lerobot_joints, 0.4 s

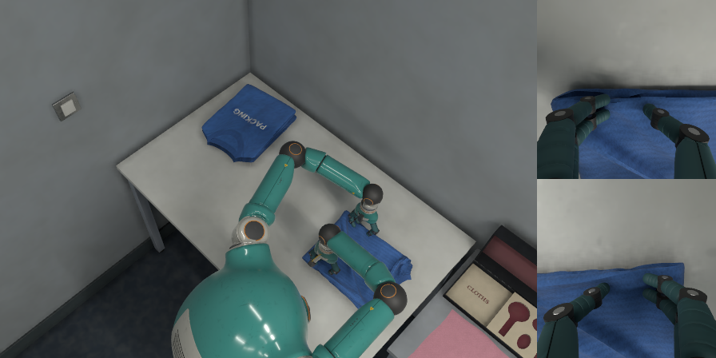R joints 126 10 -90 92 97 -74 -7, 331 169 34, 0 0 -100, -40 91 0, 45, tips 0 -32 146, 12 30 147, -12 30 147. L joints 104 74 -83 100 -86 77 -16, 526 260 34, 0 0 -100, 41 -91 0, 45, tips 0 31 146, 12 -30 147, -12 -30 147. Torso joints 390. Base. Camera -129 -527 1801, 19 52 -83, 94 -34 0
{"right_j1.pos": 126.3, "right_j2.pos": 10.5, "right_j3.pos": -89.9, "right_j4.pos": 91.9, "right_j5.pos": 97.0, "right_j6.pos": -73.5, "right_j7.pos": -7.3, "right_grip.pos": 36, "right_thumb_x.pos": 0.0, "right_thumb_y.pos": -31.8, "right_thumb_z.pos": 145.6, "right_index_x.pos": 11.5, "right_index_y.pos": 30.3, "right_index_z.pos": 146.7, "right_middle_x.pos": -11.5, "right_middle_y.pos": 30.1, "right_middle_z.pos": 146.7, "left_j1.pos": 103.9, "left_j2.pos": 73.6, "left_j3.pos": -83.5, "left_j4.pos": 100.1, "left_j5.pos": -86.3, "left_j6.pos": 76.6, "left_j7.pos": -16.1, "left_grip.pos": 35, "left_thumb_x.pos": 0.0, "left_thumb_y.pos": 31.4, "left_thumb_z.pos": 145.6, "left_index_x.pos": 11.5, "left_index_y.pos": -30.3, "left_index_z.pos": 146.6, "left_middle_x.pos": -11.5, "left_middle_y.pos": -30.5, "left_middle_z.pos": 146.9, "t1.pos": 389.7, "forward.pos": 0.0, "left.pos": 0.0, "turn_left.pos": 0.0}

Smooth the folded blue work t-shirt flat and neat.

{"right_j1.pos": 126.6, "right_j2.pos": 8.5, "right_j3.pos": -89.7, "right_j4.pos": 90.2, "right_j5.pos": 97.3, "right_j6.pos": -73.6, "right_j7.pos": -7.0, "right_grip.pos": 36, "right_thumb_x.pos": 0.0, "right_thumb_y.pos": -31.8, "right_thumb_z.pos": 145.6, "right_index_x.pos": 11.5, "right_index_y.pos": 30.4, "right_index_z.pos": 146.7, "right_middle_x.pos": -11.5, "right_middle_y.pos": 30.1, "right_middle_z.pos": 146.8, "left_j1.pos": 103.5, "left_j2.pos": 74.6, "left_j3.pos": -83.5, "left_j4.pos": 100.5, "left_j5.pos": -86.2, "left_j6.pos": 76.4, "left_j7.pos": -16.8, "left_grip.pos": 35, "left_thumb_x.pos": 0.0, "left_thumb_y.pos": 31.5, "left_thumb_z.pos": 145.6, "left_index_x.pos": 11.5, "left_index_y.pos": -30.7, "left_index_z.pos": 146.7, "left_middle_x.pos": -11.5, "left_middle_y.pos": -30.3, "left_middle_z.pos": 147.1, "t1.pos": 390.2, "forward.pos": 0.0, "left.pos": 0.0, "turn_left.pos": 0.0}
